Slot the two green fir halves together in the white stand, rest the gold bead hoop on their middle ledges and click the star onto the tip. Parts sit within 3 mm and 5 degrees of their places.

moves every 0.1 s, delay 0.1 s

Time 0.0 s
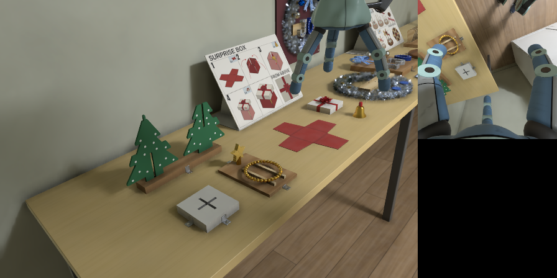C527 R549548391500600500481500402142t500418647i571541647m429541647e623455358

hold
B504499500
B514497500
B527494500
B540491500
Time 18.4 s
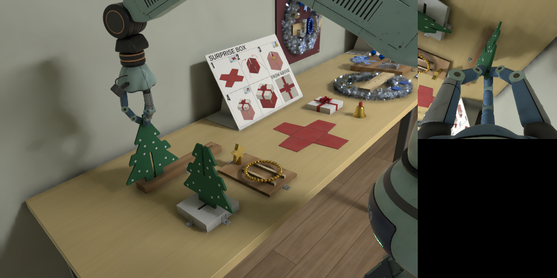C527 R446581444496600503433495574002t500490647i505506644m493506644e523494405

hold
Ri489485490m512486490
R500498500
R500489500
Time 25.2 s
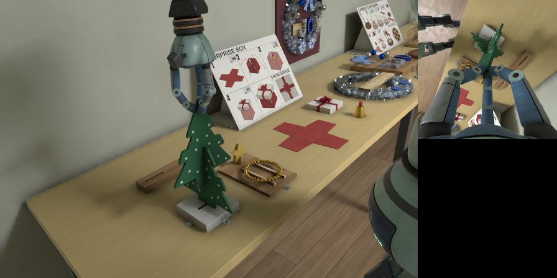C527 R484563411499600493431504572002t500489647i506505645m493505644e556461386

hold
R500503500
R498513498501500499500
R496523496502500498500
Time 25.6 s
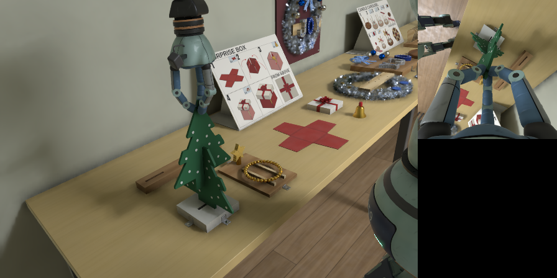C527 R484564411499600494431504572002t500489647i506505645m493505644e556461386

R496528496502500498500
R497529497501500498500
R499526498
R500523499
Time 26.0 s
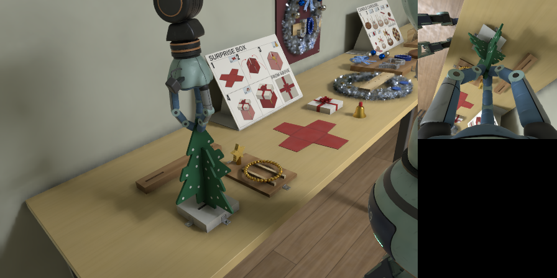C527 R482576409502600496431504572002t500489647i506505645m493505644e549465387

R500520500
R500519500
R501512500
R501506500
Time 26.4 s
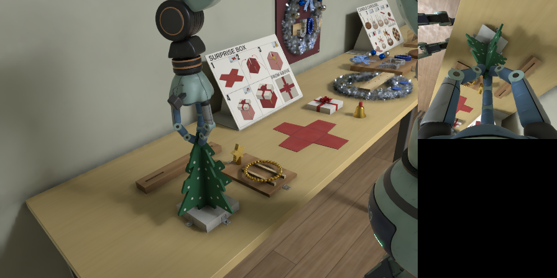C527 R482582409502600496431504572002t500489647i505505645m493505644e546467388

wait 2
Rt500512494i496494497m504494497
Rt500501500i499500500m501500500
Rt500498500i502501500m498501500
Rt500496500i504501500m496501500
Rt500493499i508503500m493503500
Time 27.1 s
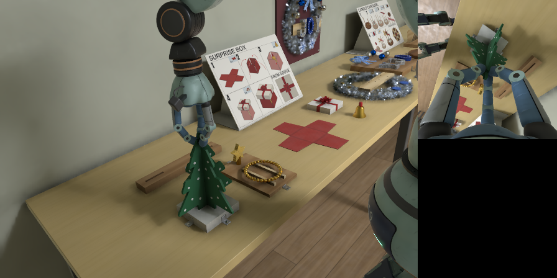C527 R482582409502600496431504572006t500487647i506507645m492507645e546467388

Rt500493499i510503501m491504501
Rt500496500m494503502
Rt500499500i504501501m498501501
Rt500501500m500500501
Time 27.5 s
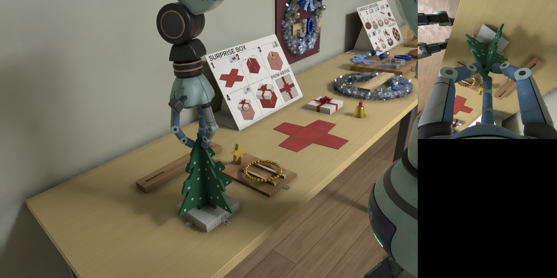C527 R482583409502600496431504573022t500480647i516509646m484510646e546467388

hold
hold
R500489500t500488500i511506501m489506500
R500478502t500476500i521512501m478512500
R506475506501500500500t500466500i530517500m470517500
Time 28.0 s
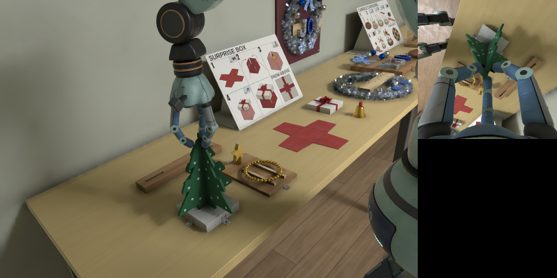C527 R482579409502600496431504573035t500474647i522512647m479513647e548466388

R513480511501499500500t500464500i533519500m467519500
R522491518t500475499i524514499
R529505524500498500500t500487499
R532517527501497500500m495503499
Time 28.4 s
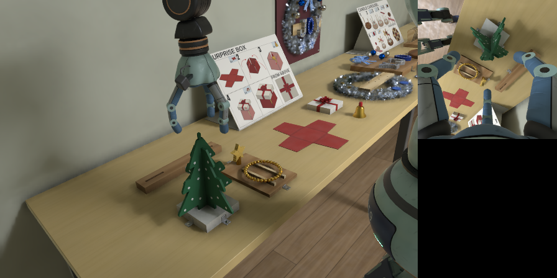C527 R488573414501600497431503572110t500436647i554531648m446531648e554463387

R533525528501497500500
R532529527501497501500
R531532526501497501500
R529535524501497500500
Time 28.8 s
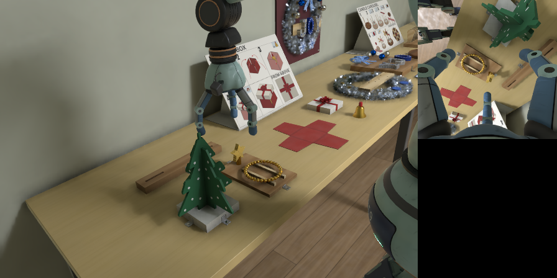C527 R504584426500600497427502568119t500432646i559534647m441534647e556463393

R527536522502497500500
R526539521
R523541519501498501500
R519541516501497501500
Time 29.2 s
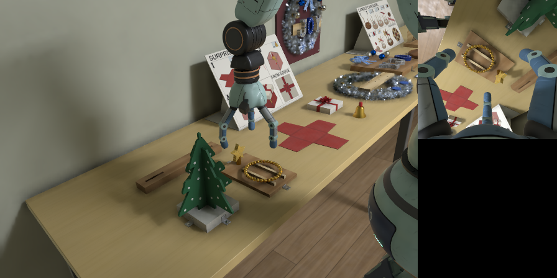C527 R516601435500600499425501566119t500432646i559534647m441534647e551468403

R514538512
R510533507501499500500
R505524503
R501512501
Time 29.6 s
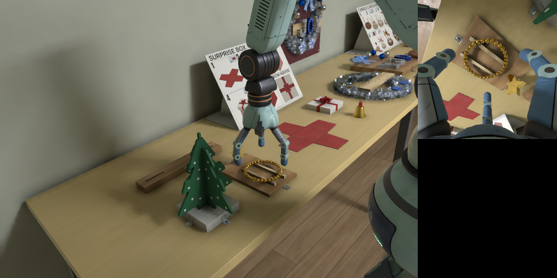C527 R521616440499600500423500564120t500432646i559534647m441534647e545476411

R500504501
hold
hold
R501508501t500507500i495497500m505497500
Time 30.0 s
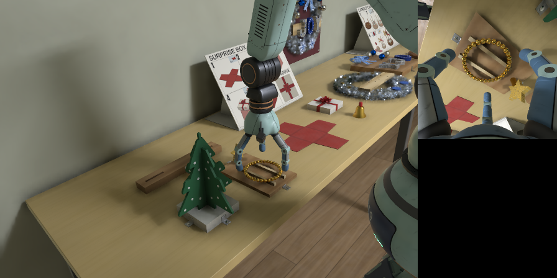C527 R521618440499600500423499564120t500432646i559534647m441534647e544476412

R501515502t500504500i498499500m502499500
R500517502t500506501i493496501m507496501
R500515501t500507500i495497500m504497500
R500509499
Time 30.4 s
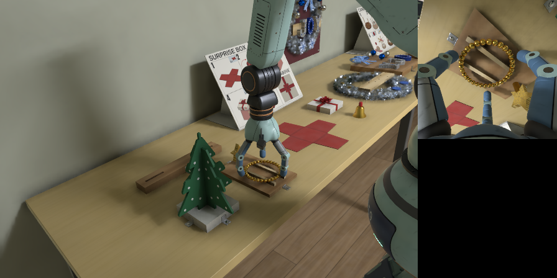C527 R522625441499600500423499564106t500440647i553531647m447531647e541481415

R500503499t500495500i501500500m503498500
Rt500498500i496497500m504498500
Rt500504501i490494501m509495501
Rt500511500i484491500m514492500
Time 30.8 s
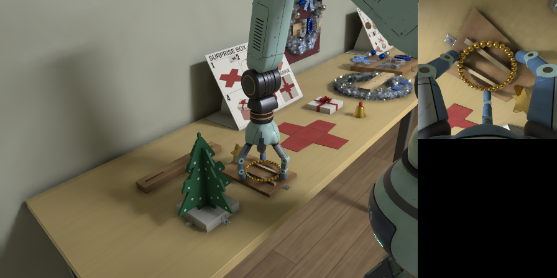C527 R522626440499600500423499564103t500439647i551529647m449529647e541482416

Rt500511500i485492500m514492500
R500498500
R500489500
R499477499m514493499
R496464497
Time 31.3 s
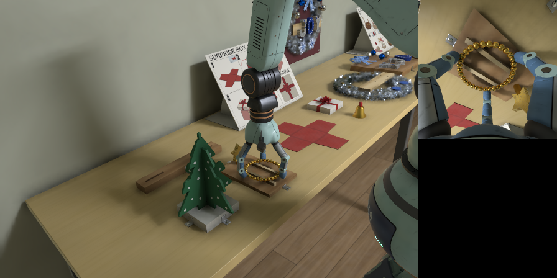C527 R522622440499600500423499564102t500439647i551529647m450528647e543478413

R493457494500499500500
R489453490
R485452487
R481454484
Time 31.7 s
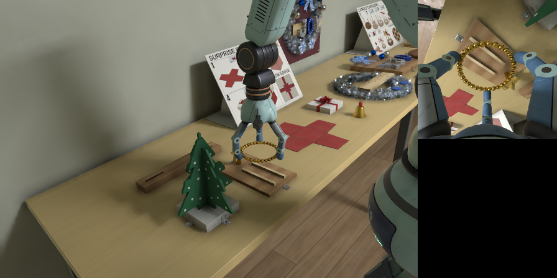C527 R518603437499600500422499563102t500439647i551529647m450529647e553467401

R479456482500499499500
R476458480
R474460478499499500500
R473464477
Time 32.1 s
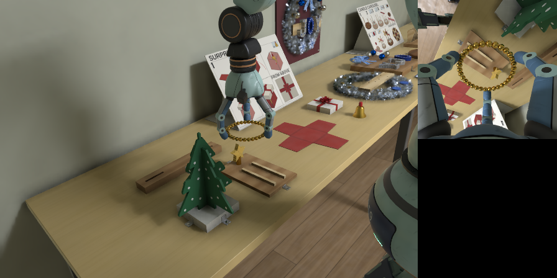C527 R508584429500600501422499562102t500439647i551529647m450529647e559461391

R470467474
R467474472
R464482470500499500500
R467499472
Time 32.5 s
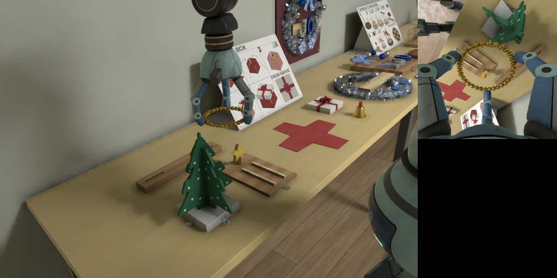C527 R496572420499600500422499562102t500439647i551529647m450529647e560460387

R472516475
R480531482499499501500
R489539490
R495535496
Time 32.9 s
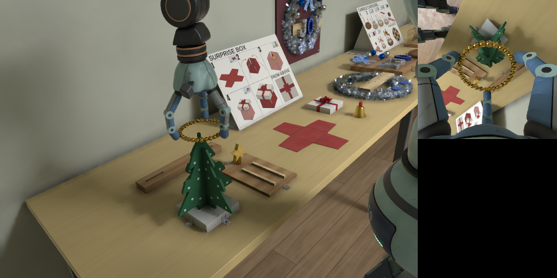C527 R483579409500600500421500561102t500439647i551529647m450529647e548466387

R498526498
R500514499
R501505500
hold
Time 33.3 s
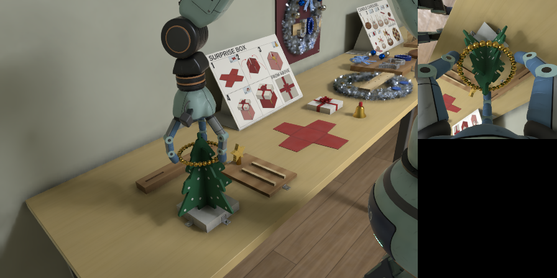C527 R482589409499600500421499561102t500439647i551529647m450529647e544468388

hold
R500505501
R501511501
R501514501
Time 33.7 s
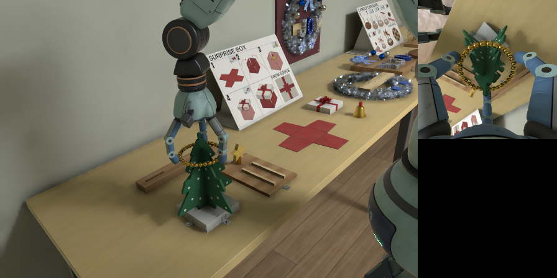C527 R482590409499600500421499561102t500439647i551529647m450529647e544468388

R500514501
R500514500
R500514500
R500512500
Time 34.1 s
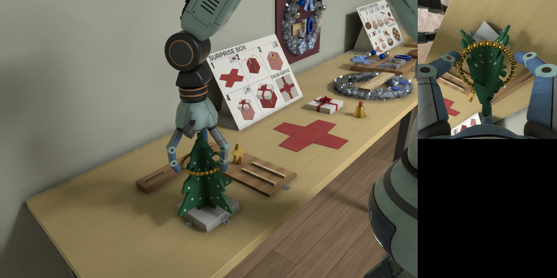C527 R482597409499600500421499561102t500439647i551529647m450529647e539472390

R500508500i486491500m514493500
R501505500
hold
hold
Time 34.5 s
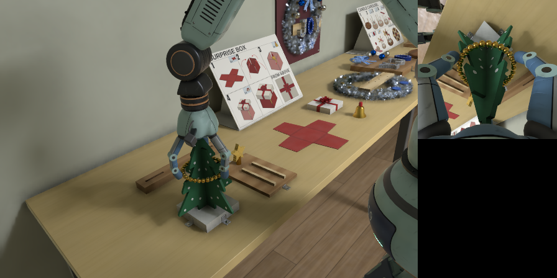C527 R483600409499600500421499561102t500439647i551529647m450529647e538473390

hold
Rt500505500i493496500m507496500
Rt500501500i499500500m500500501
Rt500498500i502501500m498501500
Rt500496500i503502500m497502500
Rt500493500i506504500m493504500
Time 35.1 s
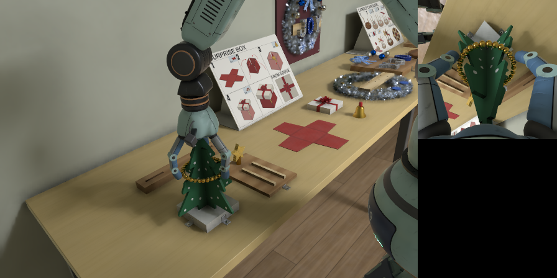C527 R482600409499600500421499561106t500437647i553530647m448530647e538473390

Rt500495500
Rt500498500i503502500
Rm499501499
Rt500501500
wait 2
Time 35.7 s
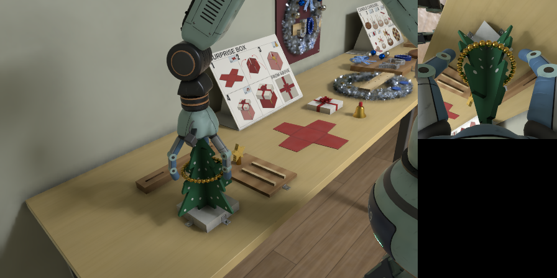C527 R482600409499600500421499561118t500433647i558533647m442533646e538473390

hold
R500488500t500512500i490495500m511494500
R500475500
R500464500i490495500m511494500
R501461501t500504500i490494500m511494500
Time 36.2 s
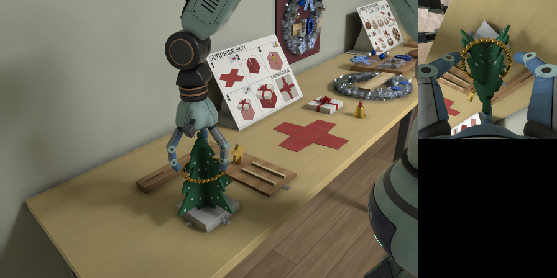C527 R482590409499600500421499561095t500444647i548528647m453528646e543469388

R502468505t500503500i490494500m511494500
R504478511500501499500t500505500i490494500m510494500
R509493523500502499500t500508500i490494500m510494500
R513505534500503500500t500509500i490494500m510494500
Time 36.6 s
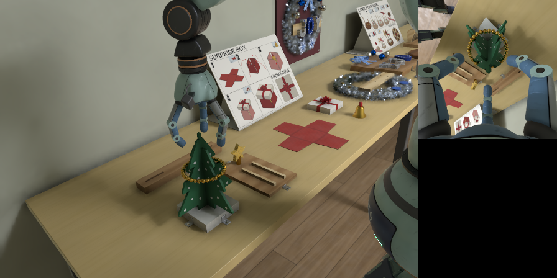C527 R485581414499600500421499562073t500450647i537521647m465521647e549465388

R516514541500504500500t500511500i489494500m510494500
R518520545500505500500t500512500i495497500m504497500
R518523545500505500500t500512500i495497500m504497500
R518526545500505500500t500501499i497498499
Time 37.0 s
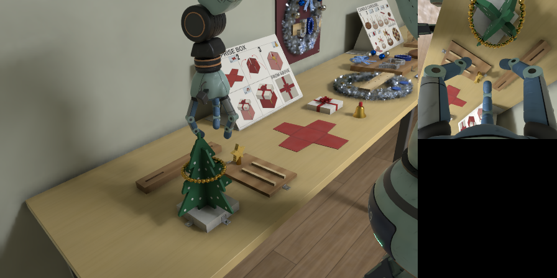C527 R493588433499600499426500567050t500465647i528516647m473516647e548468397

R517526543501505500500t500503499i491495498m508495498
R517528542501505500500i498499500m501499500
R515528538501504500500t500507499i495497498m505497498
R514528534501503500500t500503501i503501501m497502501
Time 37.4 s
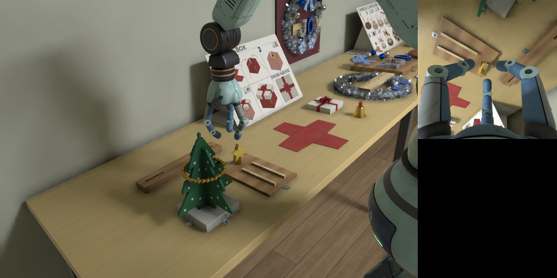C527 R501600450499600499431500572040t500468646i522513646m478513646e545475409

R510524525501502500500t500499501i502501501m498501501
R507520517500502500500t500502499i497498499m503499499
R503511508t500502500i502501500m498501500
hold
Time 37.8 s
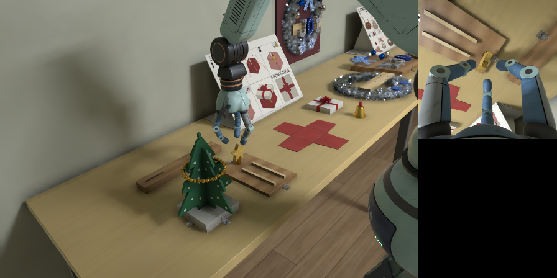C527 R505609458499600499433500574037t500471646i522513646m478513646e543480416

R500500500m497502501
hold
R500501500t500505500i497498500m503498500
R500507500m504498500
R501514500t500505500i496498500m504498500
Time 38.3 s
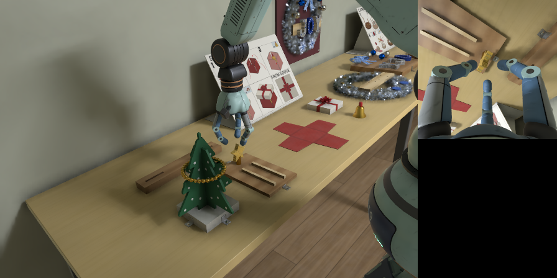C527 R505609458499600499433500574038t500474647i524514646m477513646e542481416

R501518501t500505500i496498500m504498500
R500518501t500505500m504498500
R500517500t500505500i496498500m504498500
R500514499t500505500i496498500m504498500
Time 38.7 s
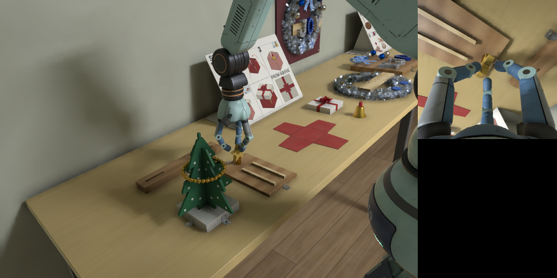C527 R505616459499600499433500574028t500479647i520511646m481511646e540484419

R500509499t500505500m504498500
Rt500505500i496498500m504498500
Rt500499500i496498500m504497500
Ri496497500m500499500
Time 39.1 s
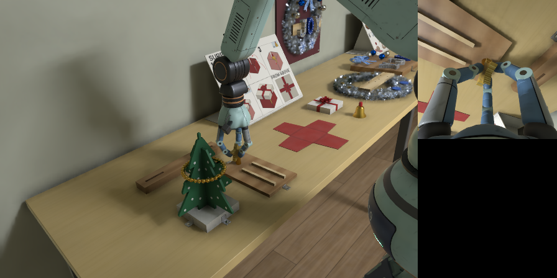C527 R505620458499600499433500574019t500484647i516510646m485509647e538486420

Rt500508496i494496496m507495496
Rt500515493i487492491m514491491
Rt500520490i482489487m520488486
Ri486489490m516488489
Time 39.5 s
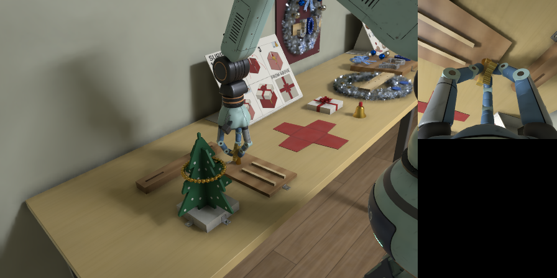C527 R505620458499600499433500574012t500484646i510508644m490508645e538487420

Rt500519490i491490493m510489492
Rt500518491i492490494m509489493
hold
hold
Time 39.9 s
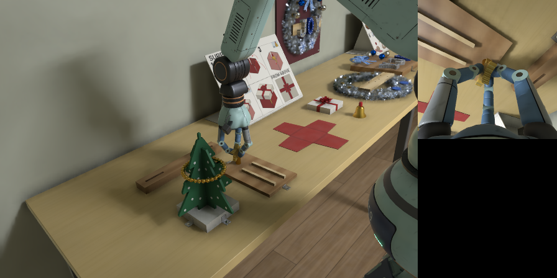C527 R505620458499600499433500574007t500485646i507507642m494507643e538487420

R500490501t500519490i493489494m508488493
R499479500
R498470497
R497467491i493488494m507487493
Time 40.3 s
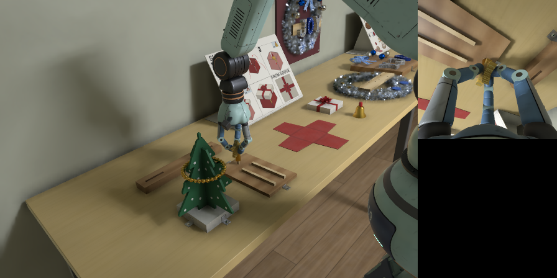C527 R505615458499600499433500574007t500485646i507507643m494507643e540484418

R494462484
R490460477t500518491i489491492m512490491
R488461472499500499500
R487463469
